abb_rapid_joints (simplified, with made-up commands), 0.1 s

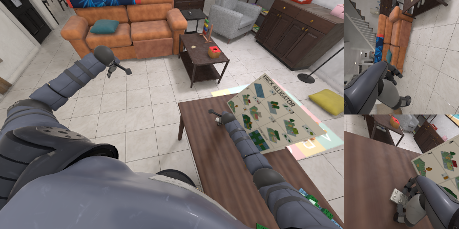R joints 32 13 -44 61 1 -53 53, 624 -148 -4, 0 0 -100, 98 -19 0, 16, tips 17 25 107, 18 67 108, 6 44 64, -10 41 58, -21 41 52. L joints 21 67 -16 104 25 -81 17, 512 560 302, -11 57 -82, -98 -19 0, 34, tips 15 -13 124, 15 -80 125, 6 -44 74, -10 -40 66, -21 -39 59. Torso joints 774. Base. Camera 114 26 731, 50 20 -84, 37 -93 0
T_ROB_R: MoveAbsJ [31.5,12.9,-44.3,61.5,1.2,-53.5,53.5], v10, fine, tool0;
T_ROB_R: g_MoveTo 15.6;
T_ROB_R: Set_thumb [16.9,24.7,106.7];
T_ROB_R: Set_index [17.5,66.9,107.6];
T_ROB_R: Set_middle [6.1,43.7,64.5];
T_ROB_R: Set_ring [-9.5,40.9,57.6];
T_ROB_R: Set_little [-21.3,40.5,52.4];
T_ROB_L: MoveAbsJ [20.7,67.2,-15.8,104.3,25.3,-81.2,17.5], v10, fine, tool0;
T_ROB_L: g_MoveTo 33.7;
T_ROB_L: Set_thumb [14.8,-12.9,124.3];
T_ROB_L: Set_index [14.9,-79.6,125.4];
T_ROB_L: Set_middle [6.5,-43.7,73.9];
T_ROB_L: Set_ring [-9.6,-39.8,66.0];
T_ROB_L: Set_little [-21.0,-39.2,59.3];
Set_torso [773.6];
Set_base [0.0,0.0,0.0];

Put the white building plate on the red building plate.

T_ROB_R: MoveAbsJ [31.7,13.0,-44.2,61.8,1.4,-53.9,53.2], v20, fine, tool0;
T_ROB_R: g_MoveTo 0.7;
T_ROB_R: Set_thumb [16.9,30.8,105.0];
T_ROB_R: Set_index [18.5,60.1,105.1];
T_ROB_R: Set_middle [6.1,44.7,62.7];
T_ROB_R: Set_ring [-10.6,41.7,56.8];
T_ROB_R: Set_little [-21.0,40.6,52.3];
T_ROB_L: MoveAbsJ [20.8,67.1,-15.8,104.3,25.3,-81.2,17.4], v10, fine, tool0;
T_ROB_L: Set_thumb [14.9,-13.0,124.4];
T_ROB_L: Set_index [14.9,-79.7,125.4];
T_ROB_L: Set_middle [6.5,-43.7,74.0];
T_ROB_L: Set_ring [-9.7,-39.8,66.0];
T_ROB_L: Set_little [-21.6,-39.2,59.7];
